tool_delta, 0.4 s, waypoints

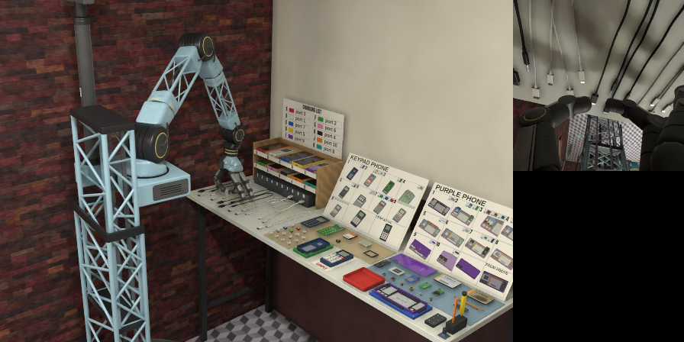R -125 1015 2508, -11 99 -12, 78 1 -62, 21, tips 0 -23 158, 30 125 157, 0 21 160, -30 125 157. Camera 1063, 0 34 94, 100 -1 0

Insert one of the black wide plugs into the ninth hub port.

R490495515499499528501t500500500i500500500m500500500r500500501
